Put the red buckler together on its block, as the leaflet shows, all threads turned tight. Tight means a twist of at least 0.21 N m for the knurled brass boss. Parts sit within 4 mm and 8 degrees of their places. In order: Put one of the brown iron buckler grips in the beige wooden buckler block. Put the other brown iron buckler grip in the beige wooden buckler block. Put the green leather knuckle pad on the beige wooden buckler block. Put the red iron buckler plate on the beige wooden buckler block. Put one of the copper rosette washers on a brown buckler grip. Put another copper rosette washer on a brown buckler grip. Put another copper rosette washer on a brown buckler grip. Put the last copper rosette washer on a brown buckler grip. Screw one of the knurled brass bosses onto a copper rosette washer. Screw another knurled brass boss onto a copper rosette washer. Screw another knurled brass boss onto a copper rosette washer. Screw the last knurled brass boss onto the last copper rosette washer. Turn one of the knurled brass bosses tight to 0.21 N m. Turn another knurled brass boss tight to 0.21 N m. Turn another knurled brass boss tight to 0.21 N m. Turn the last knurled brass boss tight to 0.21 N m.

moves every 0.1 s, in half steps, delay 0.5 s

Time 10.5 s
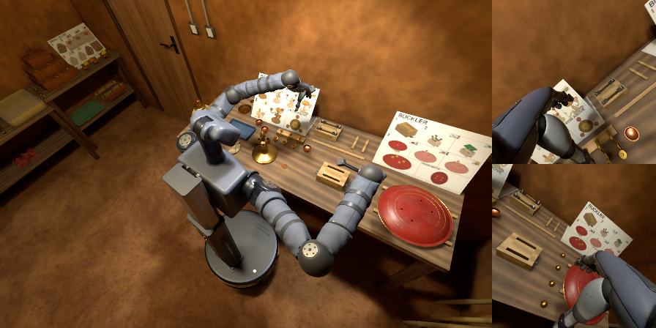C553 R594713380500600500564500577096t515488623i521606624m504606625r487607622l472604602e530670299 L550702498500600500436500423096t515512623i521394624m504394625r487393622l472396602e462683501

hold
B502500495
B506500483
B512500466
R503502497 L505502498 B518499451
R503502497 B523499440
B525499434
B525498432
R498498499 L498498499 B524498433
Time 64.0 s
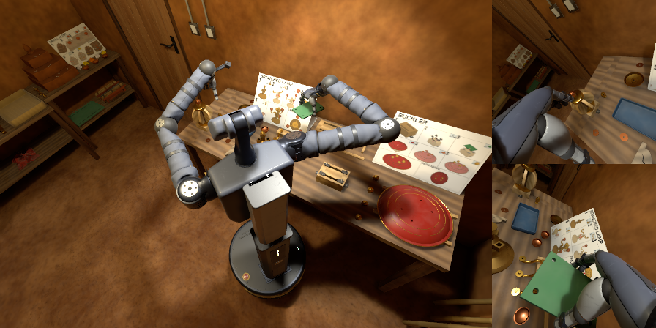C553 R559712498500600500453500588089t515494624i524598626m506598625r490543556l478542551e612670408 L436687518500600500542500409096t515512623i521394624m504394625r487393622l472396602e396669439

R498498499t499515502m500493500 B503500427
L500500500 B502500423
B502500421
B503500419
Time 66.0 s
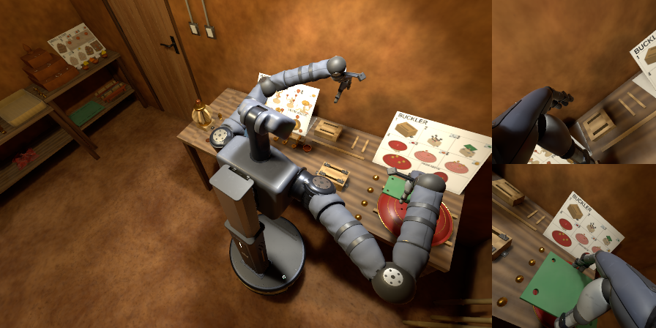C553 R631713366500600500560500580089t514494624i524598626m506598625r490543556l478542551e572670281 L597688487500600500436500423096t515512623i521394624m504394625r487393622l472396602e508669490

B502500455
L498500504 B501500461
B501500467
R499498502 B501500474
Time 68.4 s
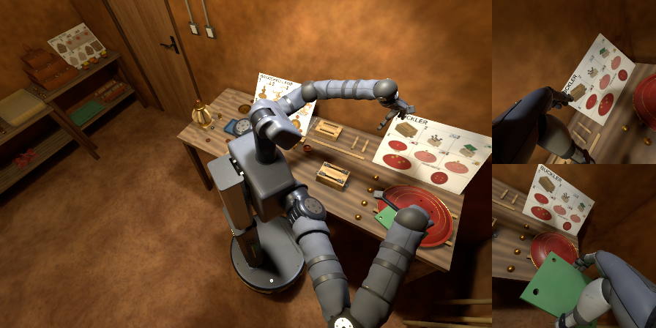C553 R611704337500600499583500556089t514493624i523597625m506598625r490543556l478542551e545671259 L631688437500600500411500455096t515512623i521394624m504394625r487393622l472396602e552669475

R474498605498490499500e618532627
R474498609499490497500e591498617
R474500609501490498500e567472603
R474500605502490501500e551460596
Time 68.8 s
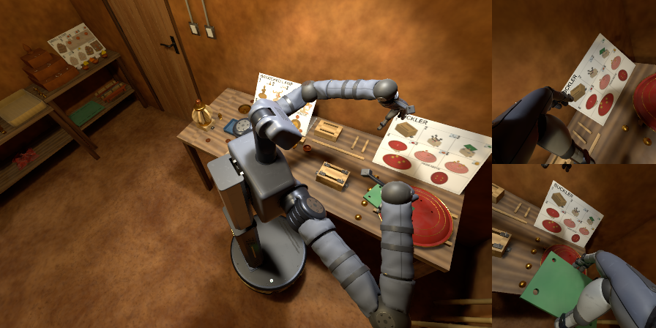C553 R606701356500600500580500561089t514493624i523597625m506598625r490543556l478542551e576688269 L631688437500600500411500455096t515512623i521394624m504394625r487393622l472396602e552669475

R475504603502490501500e542466596
R476516599501490498500
R479536594501490498500
R482562578502490501500
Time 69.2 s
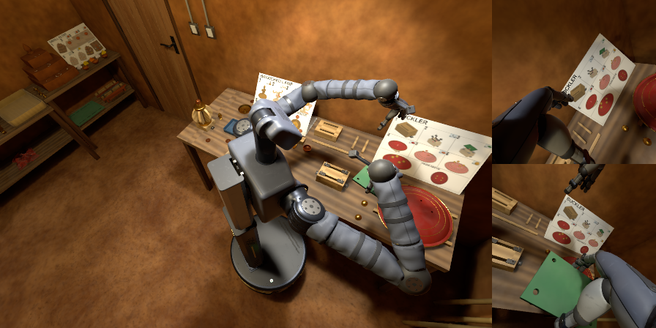C553 R601701377501600500576499565089t514493624i523597625m506598625r490543556l478542551e600695295 L632688437500600500411500455096t515512623i521394624m504394625r487393622l472396602e552669475

R486582560502490501500
R488592550503492499500
R486594549503492499500
R487596551502490501500
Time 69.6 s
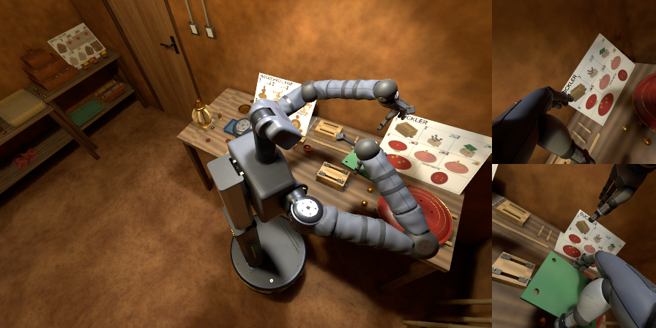C553 R596703400501600500571499571089t514493624i523597625m506598625r490543556l478542551e610689316 L631688437500600500411500455096t515512623i521394624m504394625r487393622l472396602e552669475

R487596551500490500500
R488594550501492498500
R488590545503492499500
R490582541502492501500
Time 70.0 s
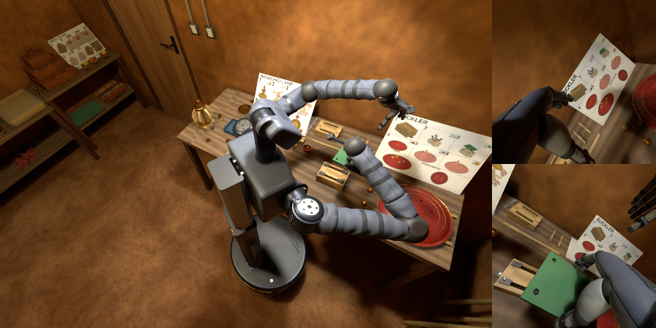C553 R593719415501600501566499575089t514493624i523597625m506598625r490543556l478542551e612698328 L631688437500600500411500455096t515512623i521394624m504394625r487393622l472396602e552669475

R492570536502494501500
R494556528500494500500
R496540518
R497520507
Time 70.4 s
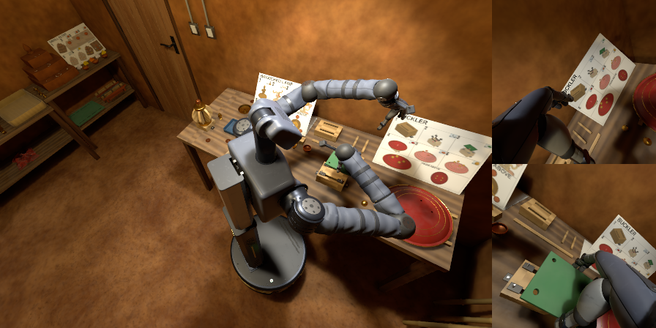C553 R590739426501600501561499580089t514493624i523597625m506598625r490543556l478542551e610710335 L631688437500600500411500455096t515512623i521394624m504394625r487393622l472396602e552669475

R499504502
hold
hold
R498510499501500498500
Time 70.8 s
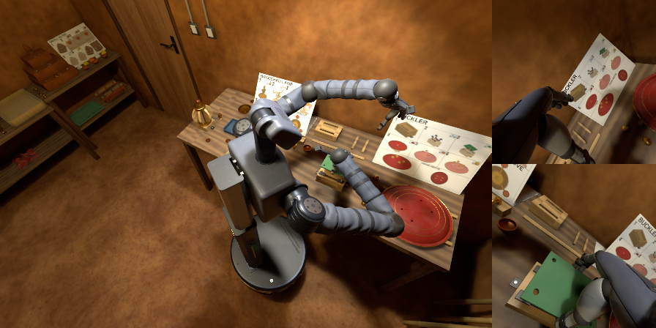C553 R588754434501600501556499583089t514493624i523597625m506598625r490543556l478542551e607719340 L631688437500600500411500455096t515512623i521394624m504394625r487393622l472396602e552669475

R497520501502500496500t501516502
R497524501502500496500
R499524502
R500524500
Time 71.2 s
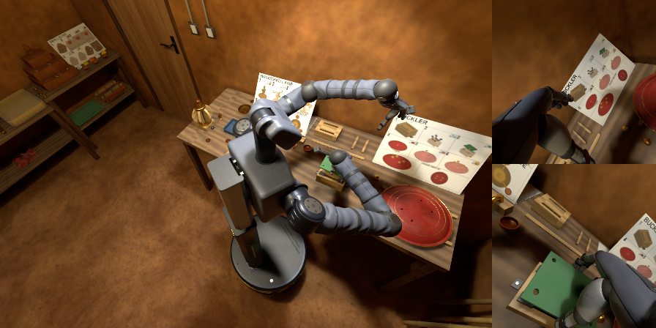C553 R588757435501600501556498583089t514493624i523597625m506598625r490543556l478542551e606721341 L631688437500600500411500455096t515512623i521394624m504394625r487393622l472396602e552669475

R500520500
R500516500
R500514500
R500514500
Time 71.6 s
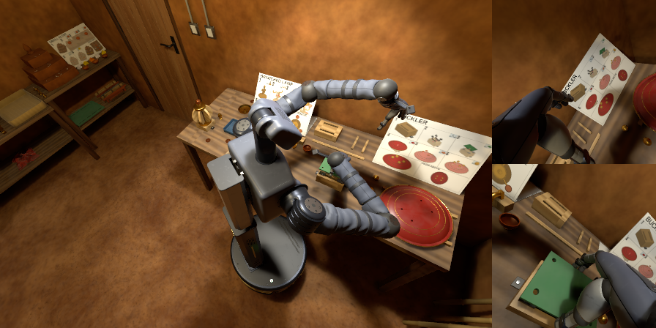C553 R588761435503600502556497583089t514493624i523597625m506598625r490543556l478542551e606723340 L631688437500600500411500455096t515512623i521394624m504394625r487393622l472396602e552669475

R500514500
R500514500
R500516500
R500514500
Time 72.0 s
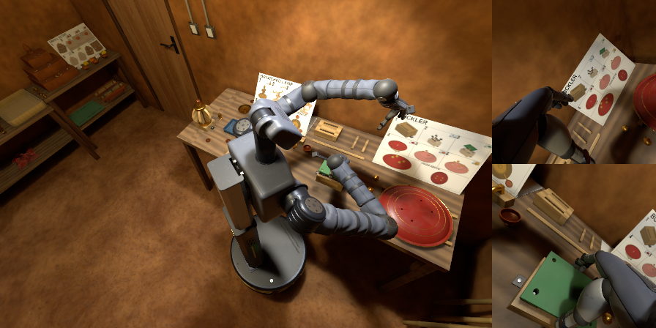C553 R588765436503600502556497583089t514493624i523597625m506598625r490543556l478542551e604725340 L631688437500600500411500455096t515512623i521394624m504394625r487393622l472396602e552669475

R500512500
R498508499
hold
hold
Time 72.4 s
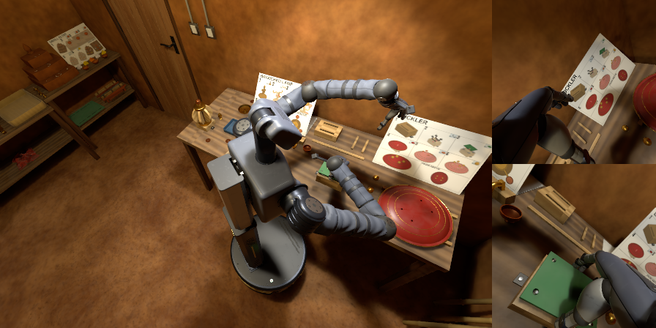C553 R588768436503600502556497583089t515493624i523597625m506598625r490543556l478542551e604727339 L631688437500600500411500455096t515512623i521394624m504394625r487393622l472396602e552669475

Rt501512502i500493501m500496500
Rt500504501i500498500m500499500
Rt500499500i500501500m500501500
Rt500498500i500502500m500502500
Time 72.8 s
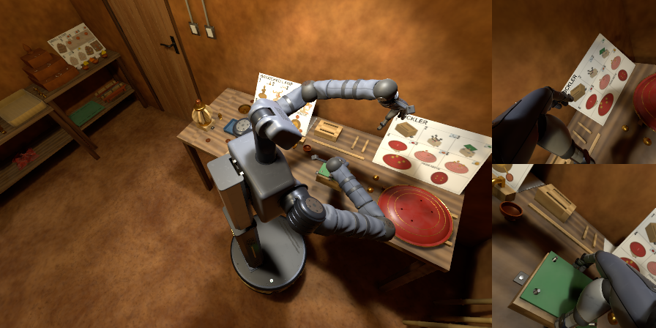C553 R588770436503600502556496583091t514493624i523598625m506599625r490543556l478542551e603728339 L631688437500600500411500455096t515512623i521394624m504394625r487393622l472396602e552669475

Rt500497499i500503500m500503500
Rt500496499m500504500
R500500500i500505499m500506500r500499502l501498502
Rr500498506l501497503
Rt501500500r500500505l501498505
Rr500499503
Rr500500502l500500503
Rr500500502
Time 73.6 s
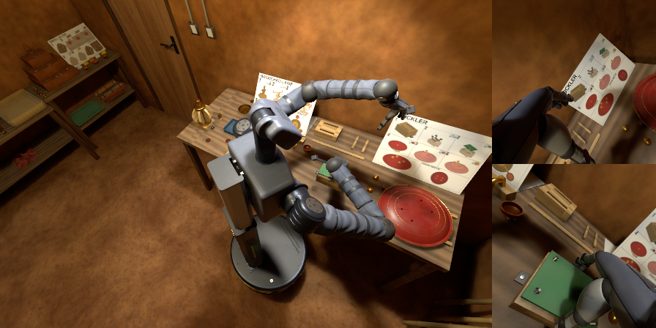C553 R588771436503600502556497583096t514489623i523602625m506603625r490543556l478542551e603728339 L631688437500600500411500455096t515512623i521394624m504394625r487393622l472396602e552669475

Rr500500502l500500502
Rr500500502
Rr500500502l501500502
Rr500500502
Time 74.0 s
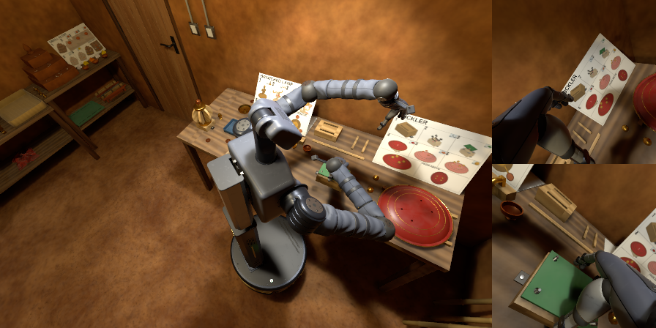C553 R588771436503600502556497583096t515488623i523605624m506606625r490541562l478539557e603728339 L631688437500600500411500455096t515512623i521394624m504394625r487393622l472396602e552669475

hold
Rr500499501
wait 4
R500496500
R500478500
R500458500
R500448500e514474509
R500450500e514474509
R500470500e508484506
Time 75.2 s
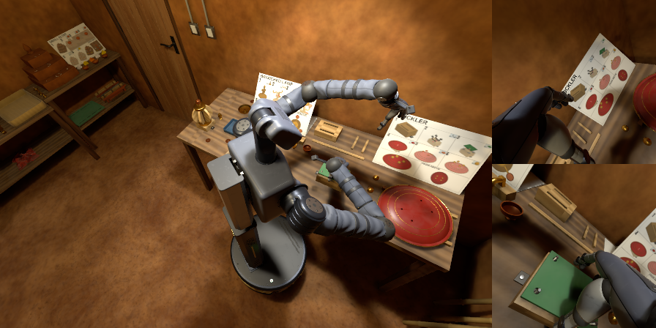C553 R588771436503600502556497583096t515488623i523605624m506606625r490540566l479539559e603728339 L631688437500600500411500455096t515512623i521394624m504394625r487393622l472396602e552669475

Re504494502
hold
hold
hold
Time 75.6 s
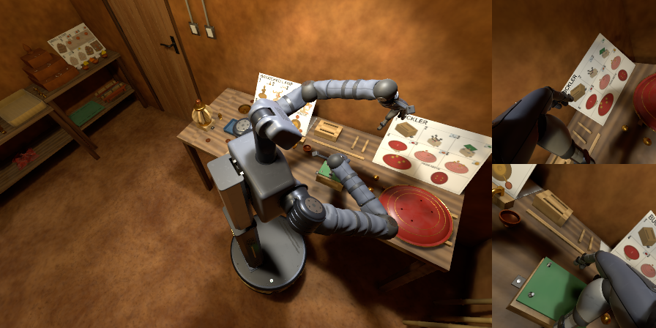C553 R588762436503600502556496583096t515488623i523605624m506606625r490540566l479539559e605725340 L631688437500600500411500455096t515512623i521394624m504394625r487393622l472396602e552669475

Lm500503500
Li498500500m500520498r500513502l500503502
Li496500500m500547483r500540494l502524507
Li495500500m502556459r502561468l506556494
Lm502539454r503551450l507561465
Li498500500m502515467r502524453l504538454
Lr501505474l501510464
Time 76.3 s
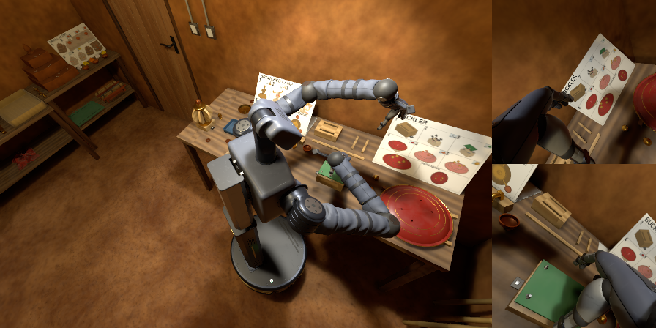C553 R588760436503600502556497583096t515488623i523605624m506606625r490540566l479539559e606722340 L631688437500600500411500455096t515512623i521394624m504394625r487393622l472396602e552669475

Ll500499488
Ll501500497
Ll501500498
Rm500495501
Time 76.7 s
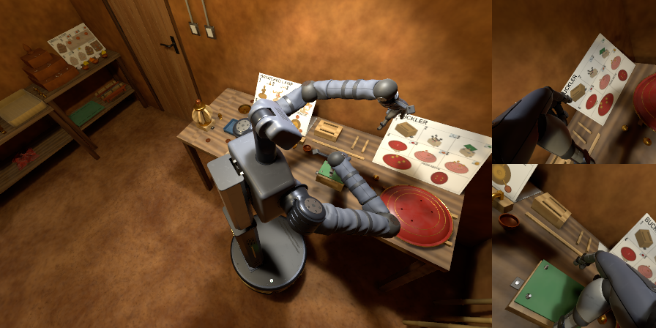C553 R588760436503600502556497583096t515488623i523605624m506606625r490540566l479539559e606723340 L631688437500600500411500455073t515512623i516395624m506454588r489455592l477452596e552669475

Ri497501500m499472496
Ri494500500m499446477 Ll500499499
Ri493500500m500447460
Ri495499500m501468455
Rm501489472
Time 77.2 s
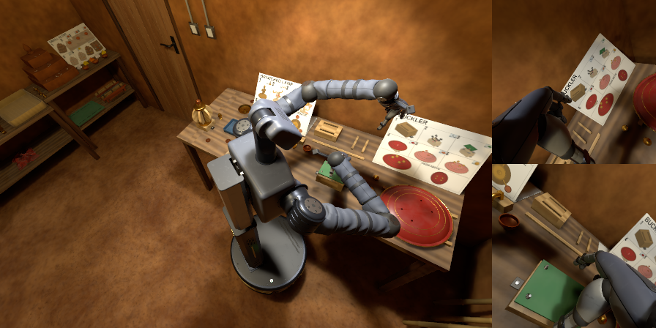C553 R588760435503600502556497583096t515488623i523605624m506606625r490540566l479539559e606723340 L631688437500600500411500455072t515512623i515394624m506456575r490460567l479462562e552669475

hold
Rm500500496
Rm500500498
hold
